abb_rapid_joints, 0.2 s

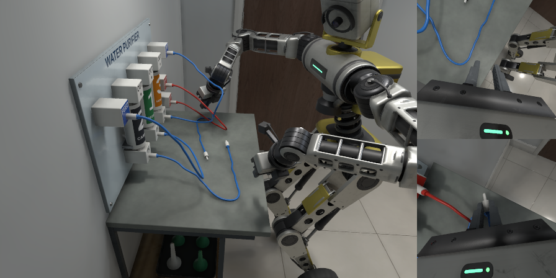R joints 87 43 -100 110 -120 99 128, 461 -252 59, 26 -45 -86, -87 -49 0, 13. L joints 56 90 -64 126 -69 60 -51, 338 254 96, 11 -55 -83, -98 -20 0, 30. Torso joints 351. Base. Camera 556 849 616, -9 -83 -55, -100 10 1
T_ROB_R: MoveAbsJ [87.5,43.2,-100.1,109.7,-120.3,99.0,128.0], vmax, fine, tool0;
T_ROB_R: g_MoveTo 13.3;
T_ROB_L: MoveAbsJ [55.8,89.8,-63.6,125.5,-68.8,59.9,-51.1], vmax, fine, tool0;
T_ROB_L: g_MoveTo 29.6;
Set_torso [351.5];
Set_base [0.0,0.0,0.0];

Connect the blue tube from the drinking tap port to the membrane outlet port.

T_ROB_R: MoveAbsJ [93.6,46.5,-97.5,116.0,-116.0,101.8,122.3], vmax, fine, tool0;
T_ROB_R: g_MoveTo 0.0;
T_ROB_L: MoveAbsJ [55.6,89.8,-63.7,125.5,-68.9,59.7,-51.2], vmax, fine, tool0;
Set_torso [352.9];
